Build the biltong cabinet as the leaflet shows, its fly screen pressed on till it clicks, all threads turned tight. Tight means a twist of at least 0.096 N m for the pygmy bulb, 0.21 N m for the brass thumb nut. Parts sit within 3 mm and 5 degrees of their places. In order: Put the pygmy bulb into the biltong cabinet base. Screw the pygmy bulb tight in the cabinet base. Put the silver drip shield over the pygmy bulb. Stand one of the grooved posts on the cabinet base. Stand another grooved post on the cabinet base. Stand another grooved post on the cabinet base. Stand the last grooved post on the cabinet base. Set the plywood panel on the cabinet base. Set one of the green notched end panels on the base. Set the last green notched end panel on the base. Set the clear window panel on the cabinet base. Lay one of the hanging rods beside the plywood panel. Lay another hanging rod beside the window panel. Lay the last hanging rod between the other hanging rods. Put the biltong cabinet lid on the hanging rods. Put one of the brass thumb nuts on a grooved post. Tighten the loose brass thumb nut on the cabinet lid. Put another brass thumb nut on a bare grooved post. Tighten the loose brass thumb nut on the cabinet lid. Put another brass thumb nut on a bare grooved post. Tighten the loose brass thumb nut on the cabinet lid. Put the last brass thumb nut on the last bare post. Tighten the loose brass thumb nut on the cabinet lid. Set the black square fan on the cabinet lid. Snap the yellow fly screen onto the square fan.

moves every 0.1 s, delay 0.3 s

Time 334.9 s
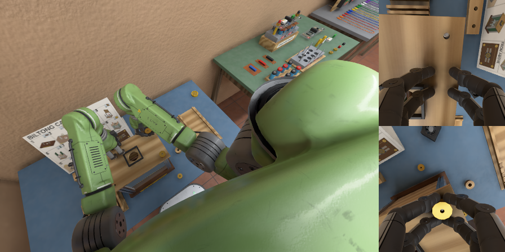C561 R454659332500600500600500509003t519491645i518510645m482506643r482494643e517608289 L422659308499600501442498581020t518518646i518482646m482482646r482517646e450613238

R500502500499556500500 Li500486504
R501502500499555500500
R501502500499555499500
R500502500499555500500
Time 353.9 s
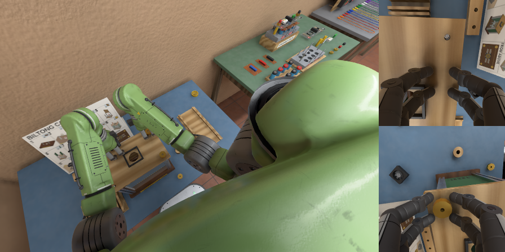C562 R455658331501600500549500413022t518481647i518519646m482519646r482481646e516617289 L423658307499600501442499581022t518518646i518480647m482482647r482517646e451613236

R500486499i500501500m500501500 L501486499t500501500i500499500m500499499r500502500
R503477502t500494500i500506500m500506500r500494500 L501485499500507500500t500504500i500496500m500496499r500505500
R506468505t500488500i500512500m500512500r500488500e499489502 L501491499501517499500m500496500e498499502
R513468514t500484500i500516500m500516500r500484500e497495504 L500496499501523498500e498502502
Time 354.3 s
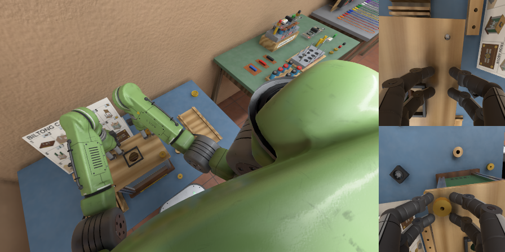C562 R454656331500600500549500413022t518481647i518519646m482519646r482481646e516616289 L423656307499600501441498581020t518518646i518482646m482482647r482517646e451612236

R520476526499500500500t500483499i500518500m500518500r500482500 L500499499501526497500i500499500
R529484538t500487500i500515500m500514500r500485500 L500499500500527497500e497499503
R536492545t500492500m500509500 L501501500500527498500
R537494546 L501500500500527498500
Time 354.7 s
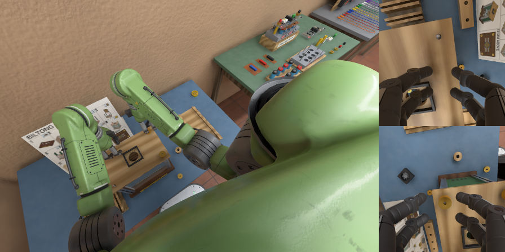C562 R458644336500600501549501413049t518467647i518532646m482532647r482468646e515611291 L423652307501600502464498593028t518522646i518478647m482478647r482522646e450611237

R535492543 L501500499500527497500e497497505
R530490536 L500499499500526497500
R523490528 L500499499499526498500e496496507
R516492519 L500499499499527498500
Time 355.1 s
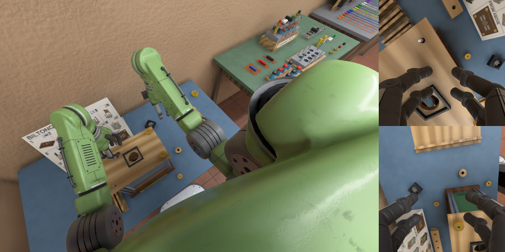C562 R472641354500600499549499413071t518456647i518544646m482543647r482456646e518605298 L423653307506600501503499600028t518522646i518478647m482478647r482522646e449610237

R510495511 L500499499499527497500
R505497505 L500500499498527497500e497495508
R502498501 L501499499498527498500
L501500499498526498500e498497509
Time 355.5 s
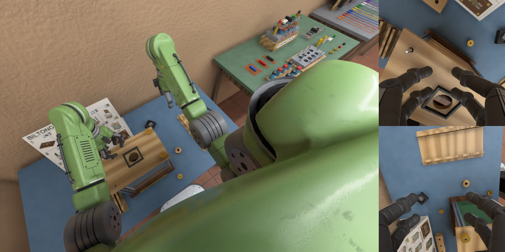C562 R481638366500600499549499413072t518456647i518544646m482543647r482456646e519601304 L423653307509600496541500591028t518522646i518478647m482478647r482522646e448608240

L500499500498524499500
L500500499499519499500
R500499499 L500499499499513499500
Re502490497 L501500499499507500500
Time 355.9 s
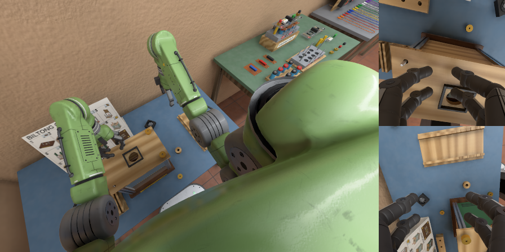C562 R482636367500600500549500413072t518456647i518544646m482543647r482456646e520600305 L423653307510599489572500569028t518522646i518478647m482478647r482522646e447605243

L501499499500503500500
hold
hold
L500500499
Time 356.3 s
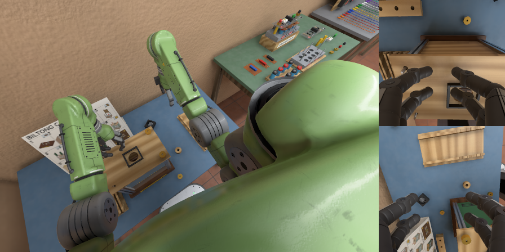C562 R482636367500600500549500413072t518456647i518544646m482543647r482456646e520600305 L423653307508599486583501555028t518522646i518478647m482478647r482522646e447603244

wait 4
R500498498 L501499499
R500494498e500495501 L501494499e500495501
R501488499e500490501 L501489499e500489501
R501486499e500488501 L500487499e499488501
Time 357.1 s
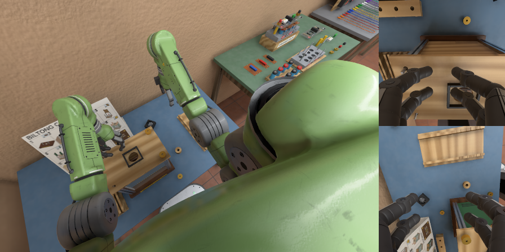C562 R482636367500600500549500413072t518456647i518544646m482543647r482456646e520600305 L423653307509599487583500555028t518522646i518478647m482478647r482522646e447603244

R501491499e500492501 L500492498e499493501
hold
R500500499
hold
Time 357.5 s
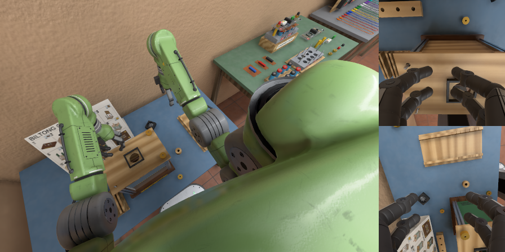C562 R482636367500600500549500413072t518456647i518544646m482543647r482456646e520600305 L423652307509599487583500555028t518522646i518478647m482478647r482522646e447603244

hold
hold
L501499499 B504503500
B514509500
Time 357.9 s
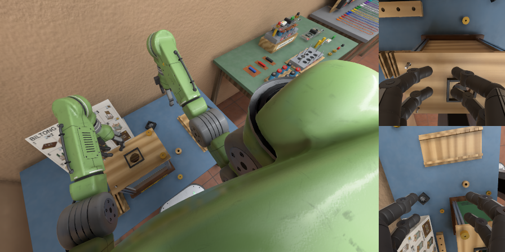C562 R482636367500600500549500413072t518456647i518544646m482543647r482456646e520600305 L423653307509599487583500555028t518522646i518478647m482478647r482522646e447603244

B527516500
B538522500
B544526500
B545528499
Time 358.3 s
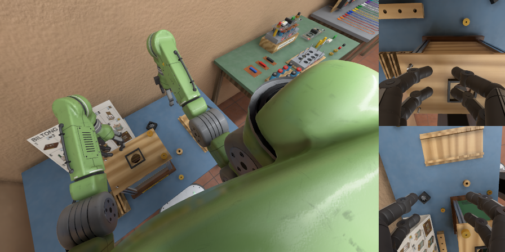C561 R480636367500600500549500413072t518456647i518544646m482543647r482456646e518600306 L421652307508599487583501555028t518522646i518478647m482478647r482522646e445603245

B543526499
B535521500
B524514500
B511507500
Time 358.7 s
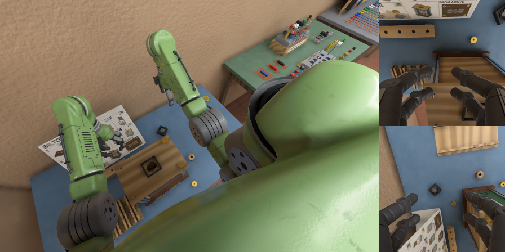C562 R482636366501600500549499413072t518456647i518544646m482543647r482456646e523600303 L423653307509599486583500555028t518522646i518478647m482478647r482522646e450603243

hold
hold
hold
hold
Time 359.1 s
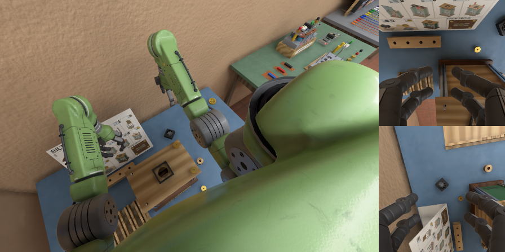C562 R483636366501600500549499413072t518456647i518544646m482543647r482456646e523600303 L424653306509599487583500555028t518522646i518478647m482478647r482522646e449602243

hold
hold
hold
hold
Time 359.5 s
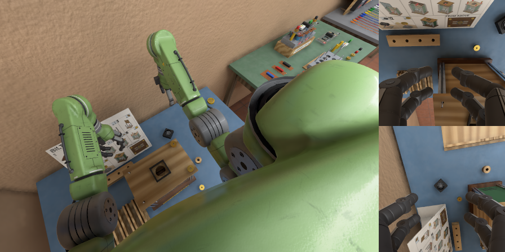C562 R481636367500600500549500413072t518456647i518544646m482543647r482456646e518600306 L422652307508599487583500555028t518522646i518478647m482478647r482522646e445603245

hold
hold
L505506501
L508515504
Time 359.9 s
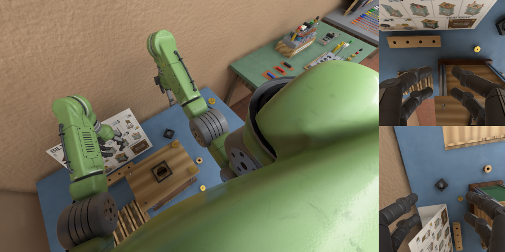C562 R482636366500600500549500413072t518456647i518544646m482543647r482456646e520600305 L423652307509599487583500555028t518522646i518478647m482478647r482522646e447602244

L515526508
L522535510
L529543511
L533547513501499500500
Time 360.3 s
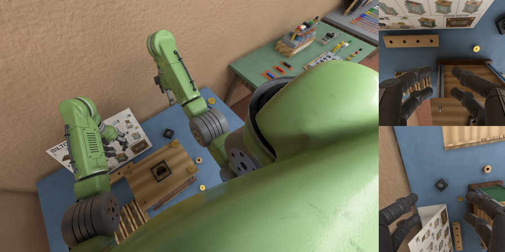C562 R481636367500600500549500413072t518456647i518544646m482543647r482456646e519600305 L425657308509599486583500555028t518522646i518478647m482478647r482522646e447605245

L534550513
L534551514
L533551514
L532550514
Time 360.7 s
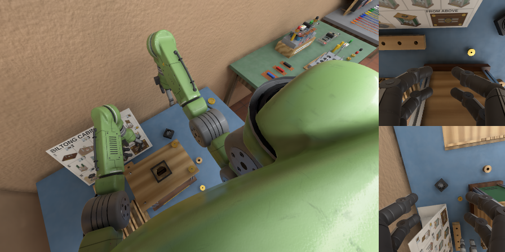C562 R482636367500600500549500413072t518456647i518544646m482543647r482456646e520600305 L437675314509599486583501556028t518522646i518478647m482478647r482522646e450616247

L531547513
L528542512501499500500
L523535509
L519527507
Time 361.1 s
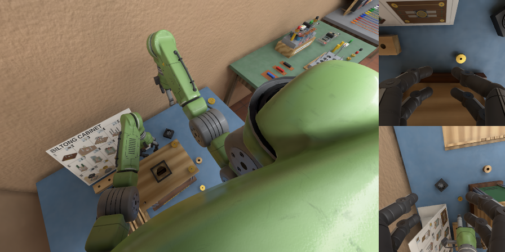C562 R482636367500600500549500413072t518456647i518544646m482543647r482456646e519600305 L451697320509599485583501556028t518522646i518478647m482478647r482522646e453624252

L513518504
L507510502
L503504500
L500501499501500499500
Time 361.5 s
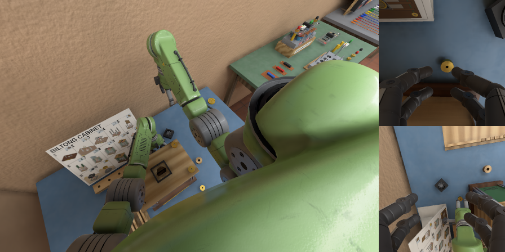C562 R481636367500600500549500413072t518456647i518544646m482543647r482456646e519600305 L460711324509599485583501556028t518522646i518478647m482478647r482522646e456626259

hold
L500499499
hold
hold
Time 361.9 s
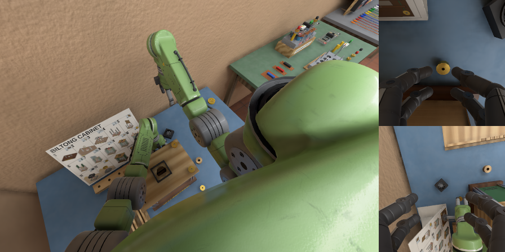C562 R482636367500600500549500413072t518456647i518544646m482543647r482456646e519600305 L461713325509599486582500557028t518522646i518478647m482478647r482522646e457626260

L499499499
hold
L499499499
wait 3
Le500496503
hold
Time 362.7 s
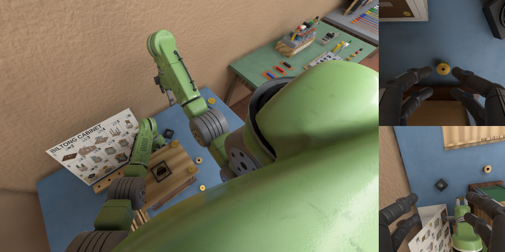C562 R482636367500600500549500413072t518456647i518544646m482543647r482456646e519600305 L461713325509599486582500557028t518522646i518478647m482478647r482522646e457627260

hold
hold
hold
hold
hold
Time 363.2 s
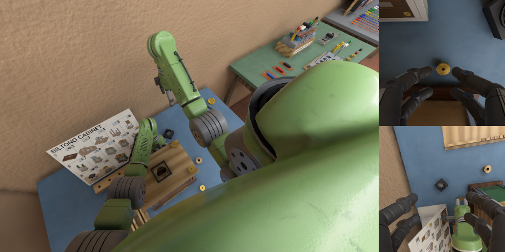C562 R482637367500600500549500413072t518456647i518544646m482543647r482456646e519601305 L461714325509599486582500557028t518522646i518478647m482478647r482522646e457626260

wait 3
L502506498
L504513496
L504517496500499500500
L502518497
L501518498
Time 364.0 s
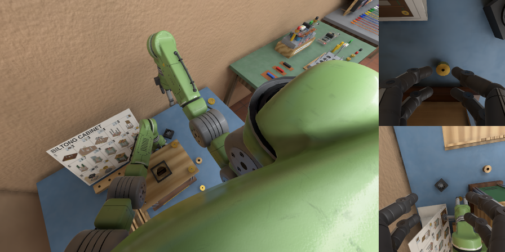C562 R482637367500600500549500413072t518456647i518544646m482543647r482456646e519601305 L462716325509599486583500557028t518522646i518478647m482478647r482522646e457626261

L500517498t500498500i500503500m500503500r500498500
L500513498t500496500i500505500m500505500r500496500
L500508499m500505500
L500504499t500496500i500505500m500505500r500496500
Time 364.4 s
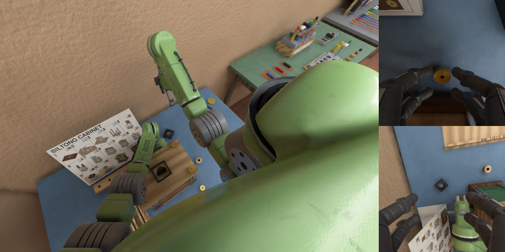C562 R481637367500600500549500413072t518456647i518544646m482543647r482456646e519601305 L463724324509599486582500557028t518522646i518478647m482478647r482522646e457627263

Lt500496500i500505500m500505500r500496500
Lt500496500m500505500r500496500
Lt500496500i500505500m500505500r500496500
Lt500496500i500505500m500504500r500496500
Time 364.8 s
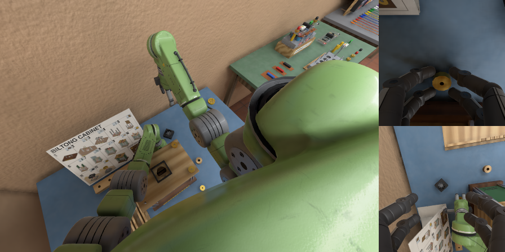C562 R482637367500600500549500413072t518456647i518544646m482543647r482456646e519601305 L463727324509599486582500557018t518517646i518483646m482484647r482518646e457626265

Lt500496500i500505500r500496500
Lt500501500i500501500r500498500
Lt500496498i500507497m500510496r500493497
Lt500490495i500515493m500518491r500485493
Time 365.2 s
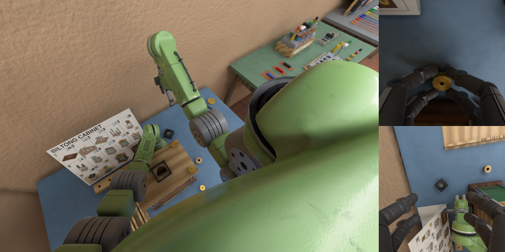C562 R481637367500600500549500413072t518456647i518544646m482543647r482456646e519601305 L462727324509599486582500557009t518512646i518487646m482489647r482513646e457626265

Lt500485493i500520490m500522488r500480490
Rt500503500i500497500m500497500r500503500 L500499498i500518491m500519490
R500499498500499500500t500508500i500491500m500492500r500509500 L500491499t499490496i500512495m500512495r500487494
R500499498500498500500t500512500i500488500m500488500r500512500 L500481499t499494498i500510496m500510496r500489496
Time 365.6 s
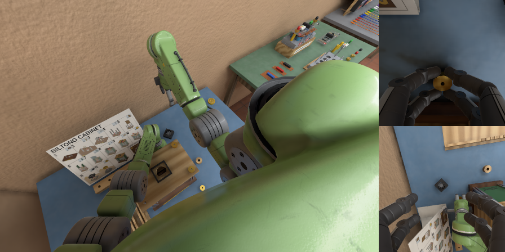C562 R481637367500600500549500413072t518456647i518544646m482543647r482456646e519601305 L463727324509599486582500557003t519510645i518491645m482495645r482508644e457626265

R500499498500498500500t500512500i500488500m500488500r500512500 L500473499
R500499498500498500500t500512500i500488500m500488500r500512500 L500470498t499492496i500512494m500512494r500487494
R500499498501497500500t500513500i500488500m500488500r500512500 L499474499500497500500t499490496i500514494m500513493r500485493
R500499499501497500500t500508500i500488500m500488500r500512500 L498481499500492500500t499490495i500515493m500514492
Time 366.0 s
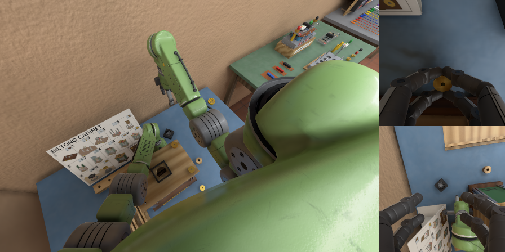C562 R482637366500600499550499414053t518466647i518535647m482535647r482465646e520600305 L463722324509599486582500557000t520507645i518494644m482496644r482508645e457627263

R500500499500497500500t500506500i500495500m500495500r500505500 L496484499500484500500t499490495r500484492
Rt500503500i500495500m500495500r500505500 L494485499500477500500t499491496i500513494m500512494r500486494
R500499498500499500500t500509497i500490496m500489496r500510496 L491485499500473500500t499492497i500511495m500510495r500488495
R500499498500499500500t500501500i500498500m500498500r500502500 L490485499500471501500t499493497i500510496m500509496r500489496
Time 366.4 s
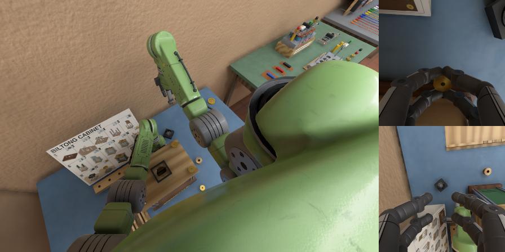C562 R481637367500600500554500416026t518479647i518521647m482521647r482479647e519601305 L462712324510599488577500564000t520507645i518494644m482496644r482508645e457627258

R500499498500498500500 L489486498500470501500t499494497i500509496m500508496r500490496
L487486498501469501500t499495498i500507497m500505497r500493497
L485485497501465501500t499497499i500504498m500503499r500495498
L484483497500461501500t499498499i500503499m500504499r500497499
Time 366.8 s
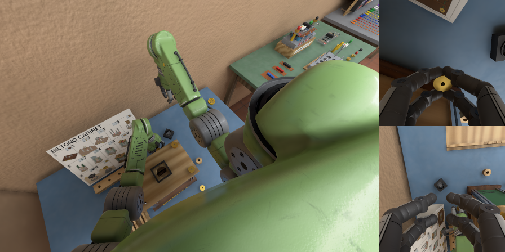C562 R482637366500600499556499417015t518484646i518516645m482515646r482484645e520600305 L459706324514599493546500589000t520507645i518494645m482496645r482508645e455629253

L483483496500459501500t499498499i500502499m500503499r500498499
L483484495500459501500t499499500i500501500m500503500r500499500
L482484494499459501500t499500500m500499500r500499500
L482484493499458501500i500501500m500498500
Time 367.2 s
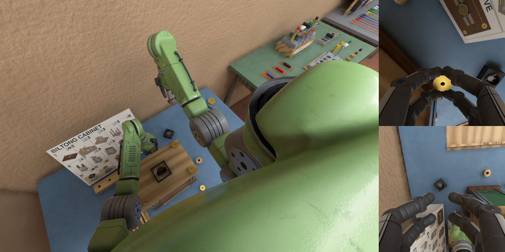C562 R482637367500600499556500417020t518482647i518518646m482518647r482482646e520600305 L452699323514599501494499600000t519508646i518493645m482495645r482508645e454630247

L482484493499457501500m500498500r500499500
L482484492499457501500i500500501
L483484491499457501500t499500500m500499500r500501500
L483484491499457501500
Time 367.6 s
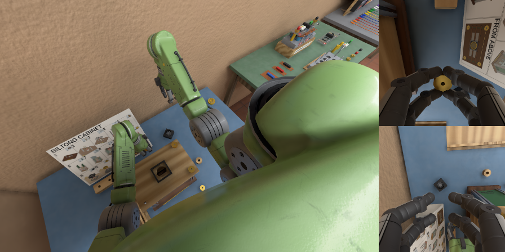C562 R482637367500600499556500417020t518482647i518518646m482518647r482482646e520600305 L444693321509599508437499578000t519508646i518492646m482494645r482509646e453632241

L483484490498457500500
L484484490498458500500i500500499
L484485489498457500500m500499501
L483484489499457500500
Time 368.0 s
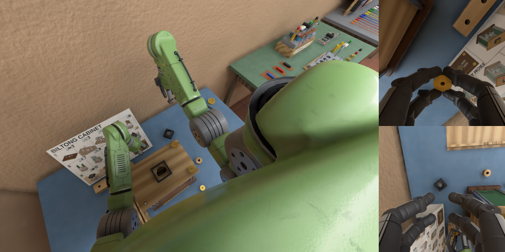C562 R481637367500600500556500417020t518482647i518518646m482518647r482482646e520600305 L436686318502599511403499525001t519509646i518492647m482493645r482509646e453633237

L484484488499457500500
L484484488499458499500i500501500m500501500r500499500
L484485488499458499500
L485486488499459499500
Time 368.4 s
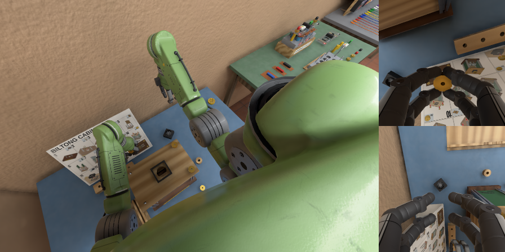C562 R481637367500600500556500417020t518482647i518518646m482518647r482482646e520600305 L429679313496600508407500463001t519509646i518491646m482492646r482510646e453632235

L486486488499461499500
L487486488499463499500
L488488490499467499500m500499500
L489489491500470499500
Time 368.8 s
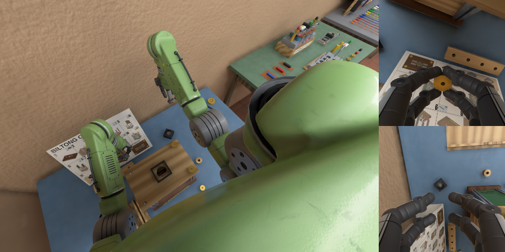C562 R481637367500600500556500417020t518482647i518518646m482518647r482482646e520600305 L422673308494600504446501416001t519509646i518492646m482492646r482510646e451632235

L489489490500471499500
L489489490500471499500e496491501
L490490491500472499500e497488500
L491490491500474499500i500499500e497487499
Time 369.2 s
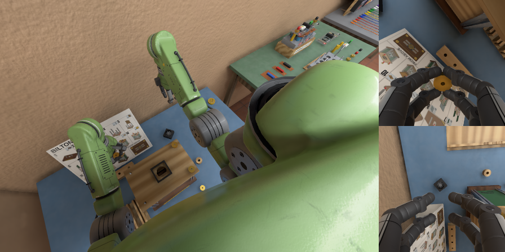C562 R482637367500600500556500417020t518482647i518518646m482518647r482482646e520600305 L417668304495600501492501400001t519509646i518492646m482492646r482510646e450631236

L489489491500471499500e497487499
L488487490500467499500e496485499
L489488490500468499500e497486499
L489489492500472500500i500501500e497488499
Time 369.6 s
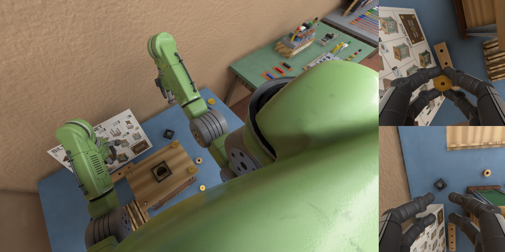C562 R482638367500600500556499417020t518482647i518518646m482518647r482482646e520601305 L413665301497600500532501405002t519509646i518491646m482491646r482509646e449628236

L489489493501473500500e497487499
L490488492501473500500e497488499
L490489492501473500500e496494500
L490489493501473500500e496498502
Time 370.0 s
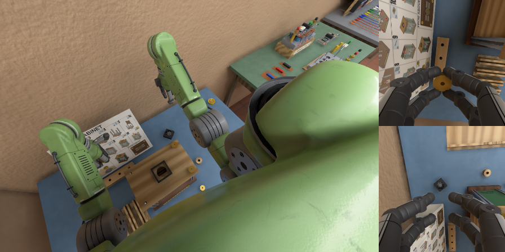C562 R482638367500600500556500417020t518482647i518518646m482518647r482482646e520601305 L408660297498600499570500429002t519509646i518491646m482491646r482509646e447622235

L491489493501474500500e495498503
L491490493501476500500e496498501
L494493495500482500500e497497501
L497495497500489500500
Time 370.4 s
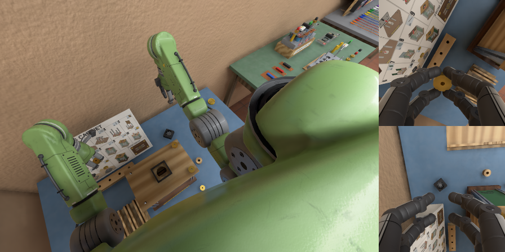C562 R482637367500600500556500417020t518482647i518518646m482518647r482482646e520601305 L403656294499600500593501463002t519509646i518491646m482491646r482509646e446618235

L499497498
L500499498500499500500
hold
hold
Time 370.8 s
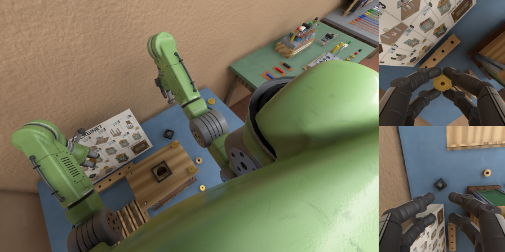C562 R482638367500600500556500417020t518482647i518518646m482518647r482482646e520601305 L401653293499600500599501485002t519509646i518491646m482491646r482509646e445618235

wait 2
B498499500
B490497500
B479493500
B468489500
B458485501
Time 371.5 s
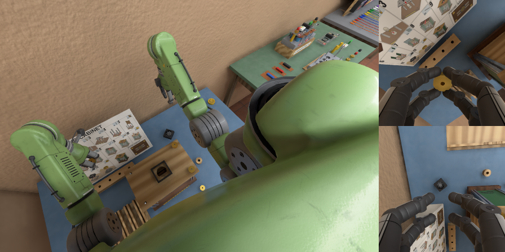C562 R482638367500600500556499417020t518482647i518518646m482518647r482482646e520601305 L401653293499600500599501485002t519509646i518491646m482491646r482509646e445618234

B449483501
B443481501
B439479500
B437478500
